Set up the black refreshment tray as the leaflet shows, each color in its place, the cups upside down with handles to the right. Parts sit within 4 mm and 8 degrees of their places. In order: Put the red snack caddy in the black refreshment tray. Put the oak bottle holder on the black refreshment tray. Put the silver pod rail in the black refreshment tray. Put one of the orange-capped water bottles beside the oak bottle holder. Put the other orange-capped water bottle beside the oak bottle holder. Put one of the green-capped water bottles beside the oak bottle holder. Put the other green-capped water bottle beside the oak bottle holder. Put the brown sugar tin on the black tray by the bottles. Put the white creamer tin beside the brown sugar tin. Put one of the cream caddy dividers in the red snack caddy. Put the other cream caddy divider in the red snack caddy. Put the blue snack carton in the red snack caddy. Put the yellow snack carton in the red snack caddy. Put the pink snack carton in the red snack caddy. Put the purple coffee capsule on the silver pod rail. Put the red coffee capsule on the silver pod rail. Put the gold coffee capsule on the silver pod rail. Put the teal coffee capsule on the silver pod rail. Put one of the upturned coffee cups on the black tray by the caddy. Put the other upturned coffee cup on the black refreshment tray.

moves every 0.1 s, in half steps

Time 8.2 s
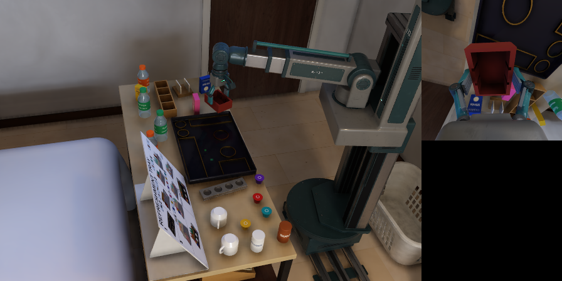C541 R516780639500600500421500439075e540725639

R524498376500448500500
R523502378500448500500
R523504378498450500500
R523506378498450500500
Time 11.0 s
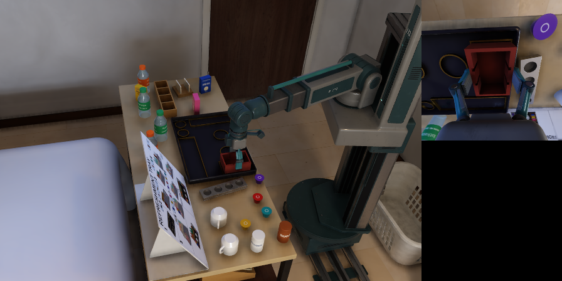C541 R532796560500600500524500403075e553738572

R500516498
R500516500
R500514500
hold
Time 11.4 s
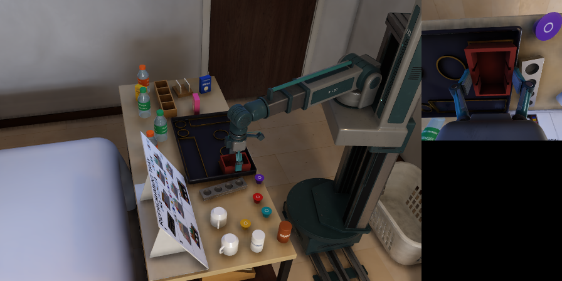C541 R532798559500600500524500403075e553740572

hold
hold
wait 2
R500500500500498500515
hold
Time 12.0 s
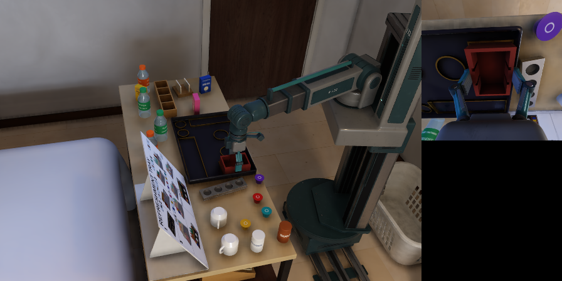C541 R532799559500600500524500403078e553741572

hold
R500500500500500500500
hold
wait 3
R500482500500500500496
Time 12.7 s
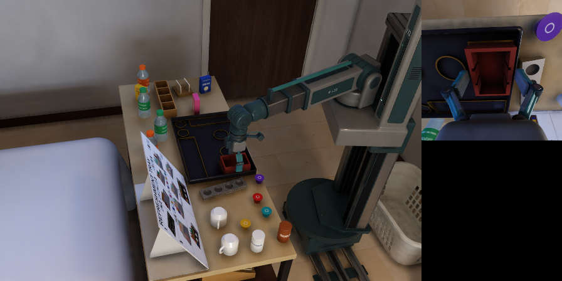C541 R532799559500600500524500403090e553741572

R497460504
R484436524500490500500
R467422550500480500500
R446430579500468500500
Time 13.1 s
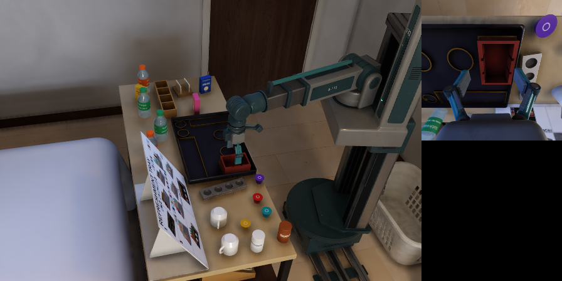C541 R529789564500600500530500404086e552734574

R429446599500460500500
R421466614500454500500
R416478619500452500500
R416488623500450500500
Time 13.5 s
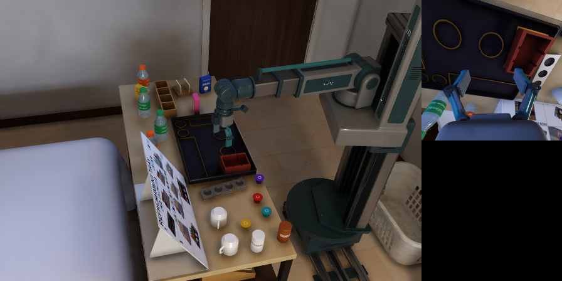C541 R517783580500600499551499414086e542728587

R415494625502450500500
R413496625502450500500
R413496625502450500500
R414496623500450500500
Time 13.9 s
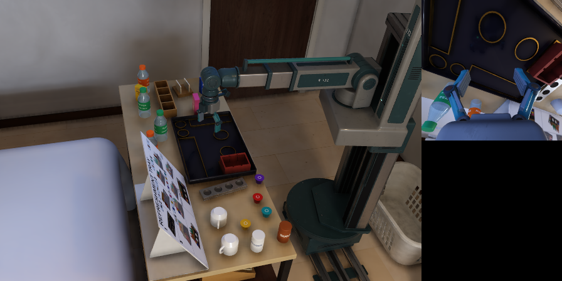C541 R503783600501600499572499431086e529727603

R416496623500450502500
R416496623500450502500
R415496625502450502500
R413496625502450500500
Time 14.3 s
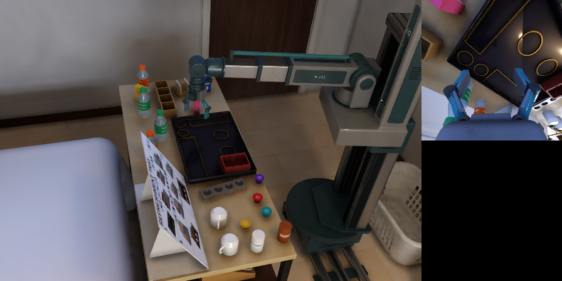C541 R490782619500600499588499453086e516727619

R413496625502450500500
R413496625502450500500
R416496623500450500500
R416498623500450502500
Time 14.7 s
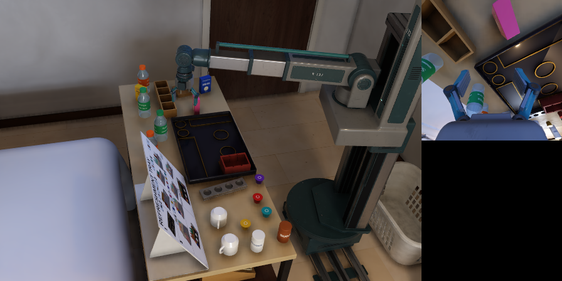C541 R477781638501600499598499478086e503726635

R414500623500450502500
R414506623502450502500
R414512623502450500500
R418524620502452500500
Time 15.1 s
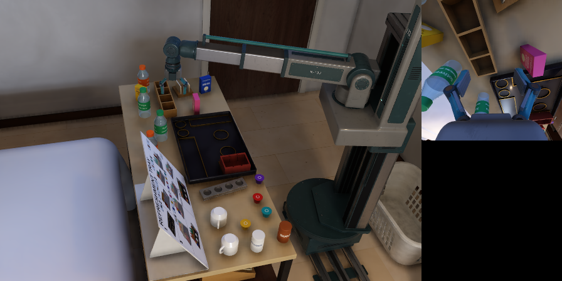C541 R463782656500600500600500505086e490727652

R423536612500454500500
R439548590500464500500
R456554564500474500500
R475548537
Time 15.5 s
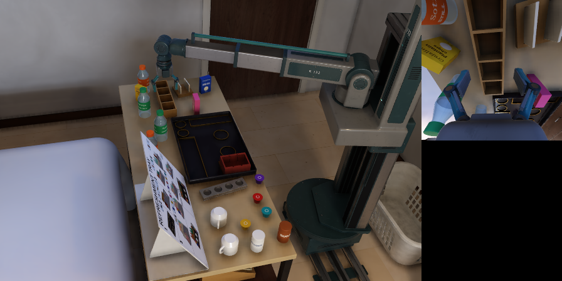C541 R454789670501600499597500524086e478732665

R487534518502492502500
R495518507
hold
R500504500500500500500
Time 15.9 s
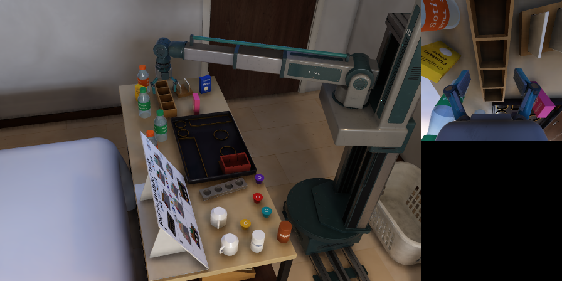C541 R453793672500600500597500526086e477736667

hold
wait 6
R500500498
hold
hold
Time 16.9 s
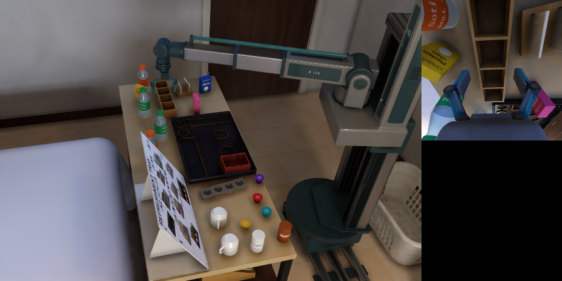C541 R453793671500600500597500526086e477736667

R502508500
R502516500
R502532500
R502542500
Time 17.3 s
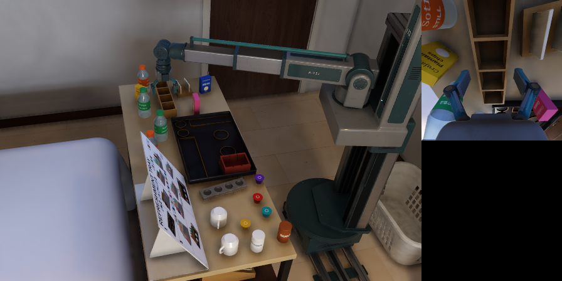C541 R453796671500600500597500526086e477738667

R500538500
R500526500
hold
R500506500
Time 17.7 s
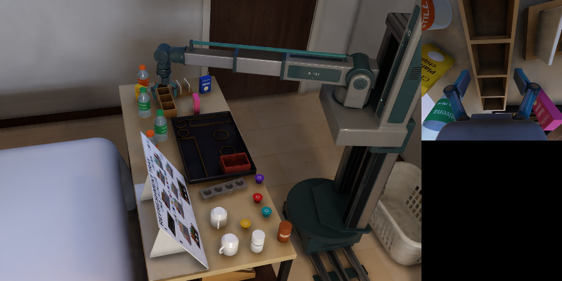C541 R453800671500600500597500526086e477742667

hold
R500502500500502500460
R500500500500502500460
R500500500500500500460
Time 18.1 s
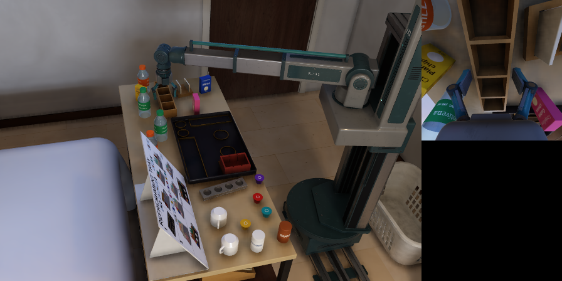C541 R453800671500600500597500525075e477742667

R500500500500500500460
R500500500500500500460
R500500500500500502490
R500500500500500500490
R500500500500500500490
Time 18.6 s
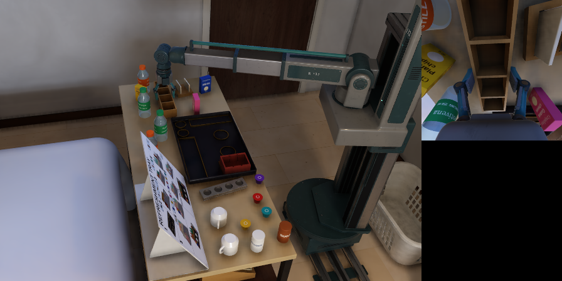C541 R453800671500600500597500526065e478742667

hold
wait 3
R500484500
R500462500
R503428494
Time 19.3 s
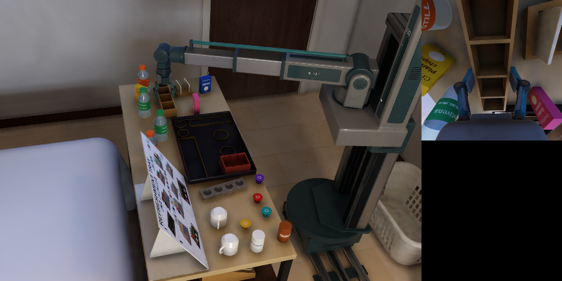C541 R453798671500600500597500526065e477741667

R506400485
R513384464
R521384440
R530398415
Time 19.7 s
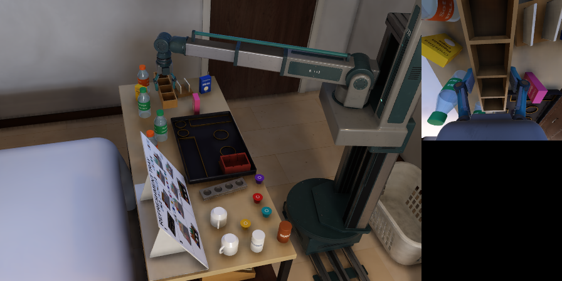C541 R454782667500600500597500525065e479727663

R537416394
R542438379
R545456371
R546474365
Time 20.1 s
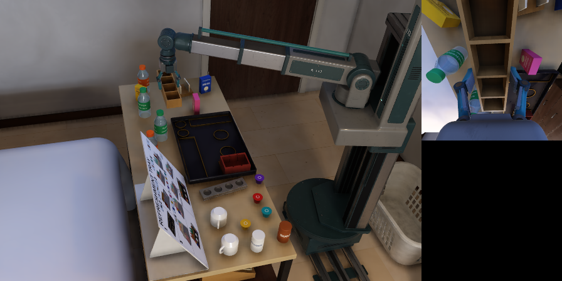C541 R460771650500600500597500525065e485717648

R548486363500502500500
R548498361
R548506361
R548514363
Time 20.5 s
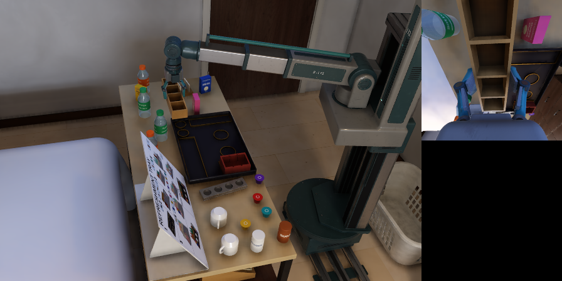C541 R468770629500600500597500525065e493716629

R548518363
R548522363
R548524363
R547528365
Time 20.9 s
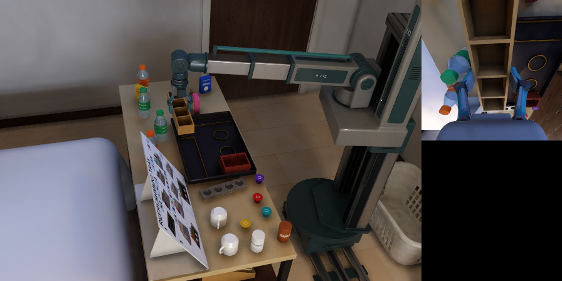C541 R475773608500600500597500525065e500719611

R547532365
R547538367
R545546369
R542558379
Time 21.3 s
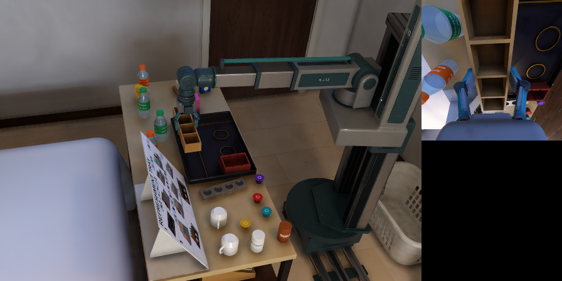C541 R483779587500600500597500525065e507724593

R538568390498502500500
R530574417
R520572442
R512558469500500500500
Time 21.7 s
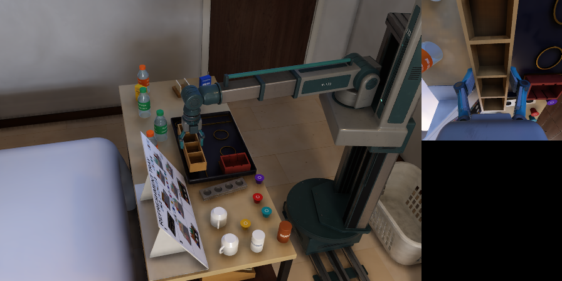C541 R487788573500600500597500524065e511733581

R506540485
hold
hold
hold
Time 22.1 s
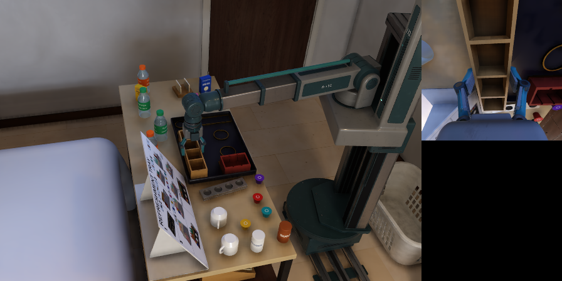C541 R489795571500600500597500524065e512738579

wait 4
R500502500
R500506500
R500512500
R500516500
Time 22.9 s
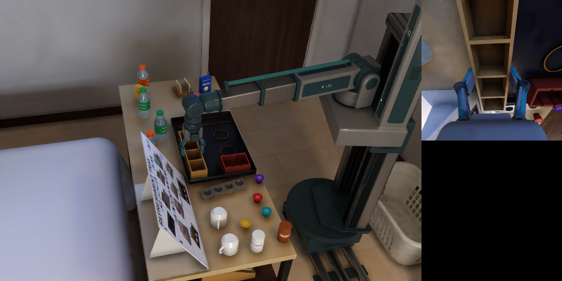C541 R489796571500600500597500524065e512739579

R500514500
R500512500
hold
hold
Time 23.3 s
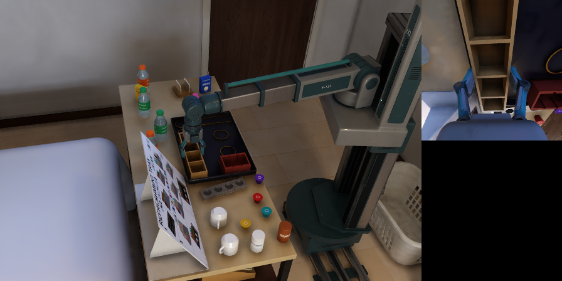C541 R489798571500600500597500524065e512740579

hold
hold
hold
R500502500500500500514
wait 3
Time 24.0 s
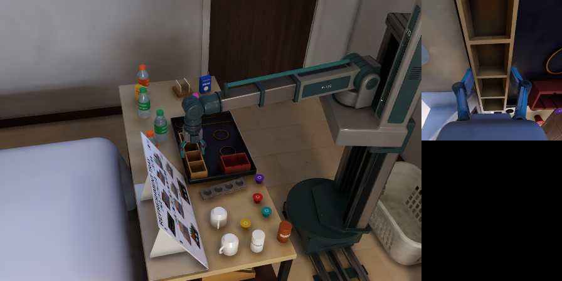C541 R489798571500600500597500524073e512741579

hold
hold
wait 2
R500480500
R502460498500500500460
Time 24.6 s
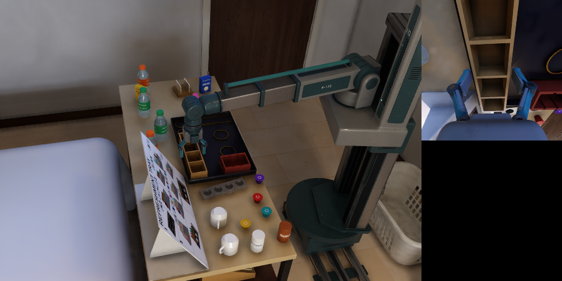C541 R489798571500600500597500524079e512740579

R512434484500498500460
R527422465500496500460
R548434436500494500460
R565456414500490500463
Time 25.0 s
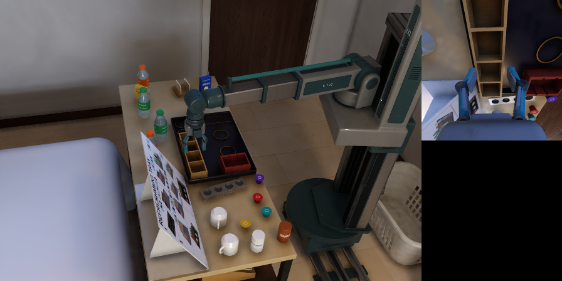C541 R492787567500600500597500525055e515731576

R577482398500488500500
R582498391500488500500
R582508391500488500500
R582518391500488500500
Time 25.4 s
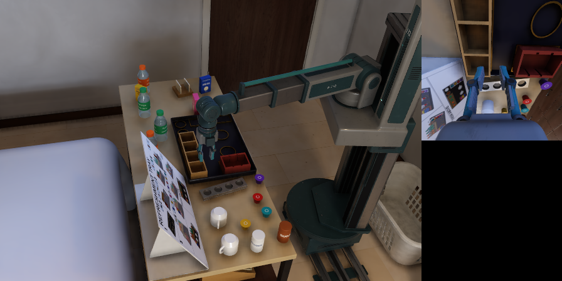C541 R502785553500600500595500531031e526730562

R580530392500488500500
R575542400500488500500
R562554416498490500500
R547560438498492498500
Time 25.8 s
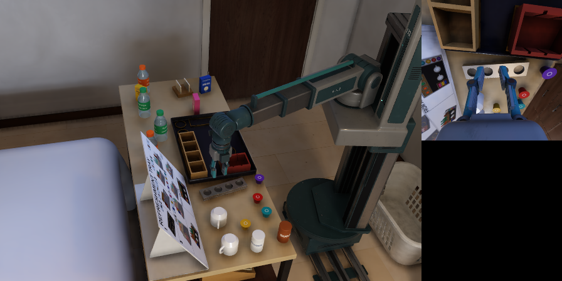C541 R516791535499600501593500537031e537735549

R530554462
R517542480
R507524491
hold
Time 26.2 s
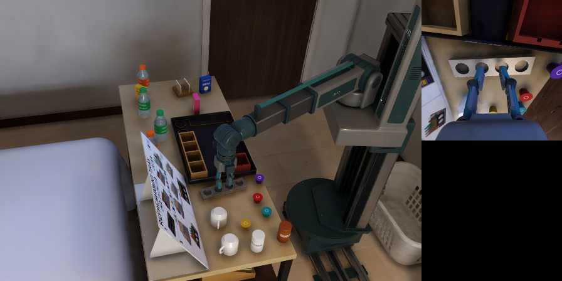C541 R520798530500600500592500539031e540741545

hold
R500502500
hold
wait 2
R500504500
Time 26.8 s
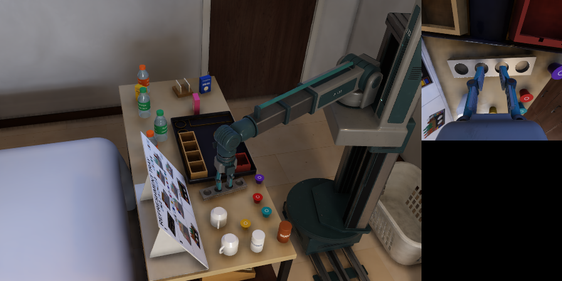C541 R520799530500600500592500539031e540741545

R500508500500500502500
R500512500
R500514500
R500516500
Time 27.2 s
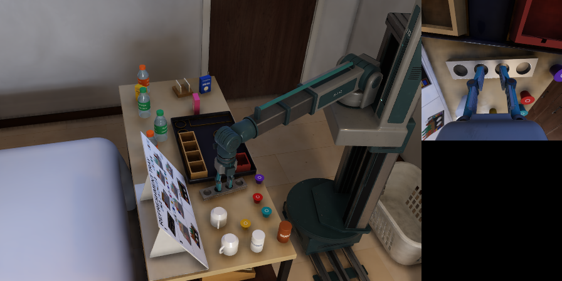C541 R520801530500600500592500539031e540743545

R498516500
R498514500
R500512500
hold
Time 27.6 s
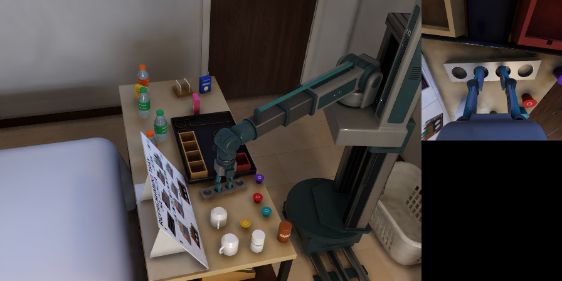C541 R520803530500600500592501539031e540744545

hold
hold
R500500500500500500469
hold
hold
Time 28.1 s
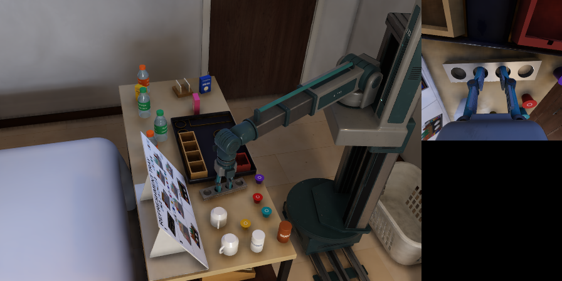C541 R520803530500600500592501539027e540745545

hold
hold
hold
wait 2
R500482502
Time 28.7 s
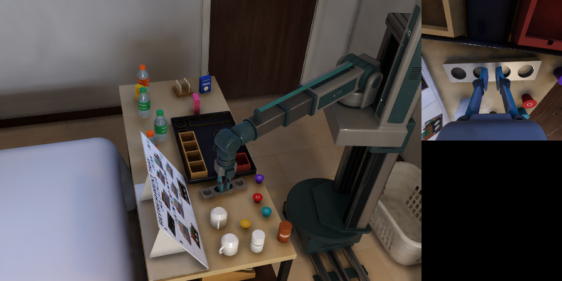C541 R520803530500600500592501539014e540745545

R499460506
R497428522
R496404542500502500500
R492400572
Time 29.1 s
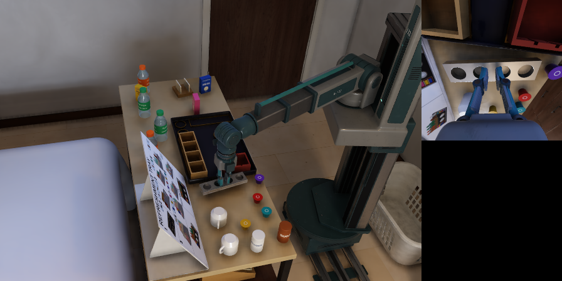C541 R519797531500600500592501539014e540738547

R490410598500504500500
R487430619500506500500
R485450631
R484466637502506500500
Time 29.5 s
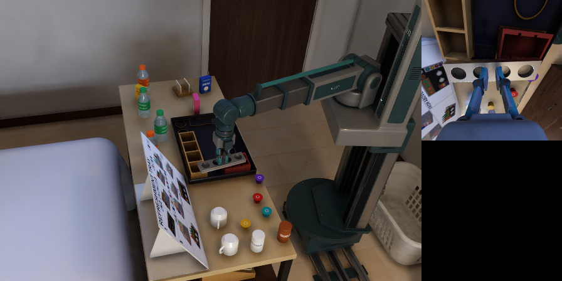C541 R517783549500600499593501537014e539727562

R484478641502506498500
R484488643502508500500
R483494645500508500500
R485500645500508500500
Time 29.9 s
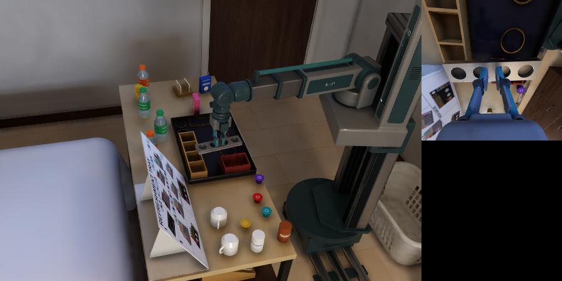C541 R515780568500600500594500534014e537725581

R486504643
R486508643502506500500
R484510643502506500500
R484514643502508500500
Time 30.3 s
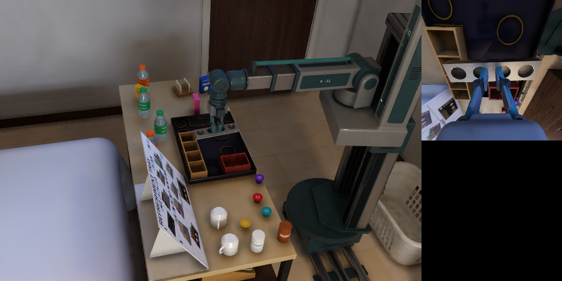C541 R512781593500600499595500530014e536726600

R484516643
R484522641502506500500
R484528641502506500500
R485540635502506500500
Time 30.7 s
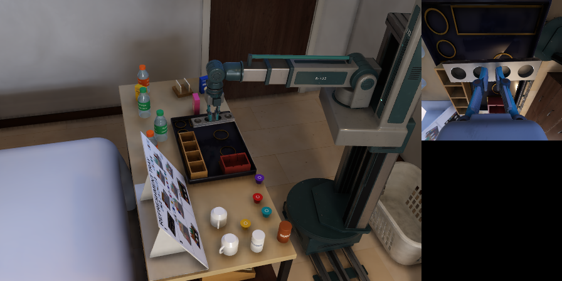C541 R509785615500600500596500527014e534729618

R486550625500506500500
R490558598
R494562568500504500500
R497552536
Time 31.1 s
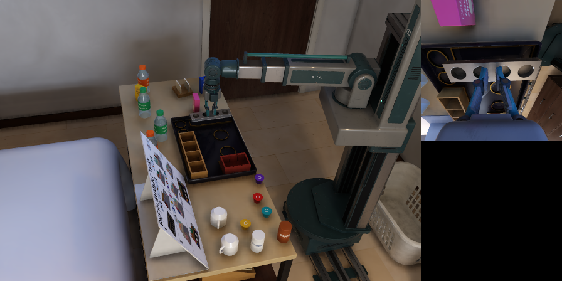C541 R507792631500600499597500525014e532736632

R499536518
R499518506
hold
R500502500
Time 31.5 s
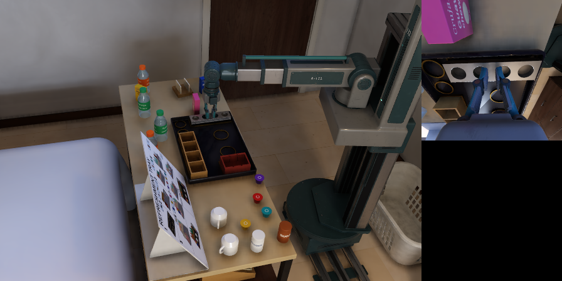C541 R507798634500600500597500524014e532740634

hold
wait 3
R500502500
R500506500
R500512500
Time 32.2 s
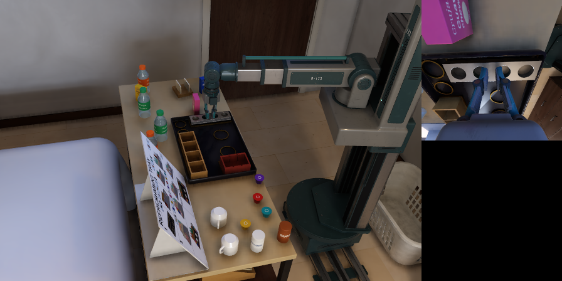C541 R507798634500600500597500524014e532741634

R500516500
R500514500
R500510500
hold
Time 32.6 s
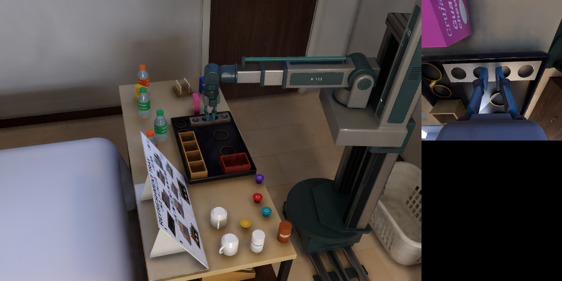C541 R507801634500600500597500524014e532743634

hold
hold
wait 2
R502502500500500500514
hold
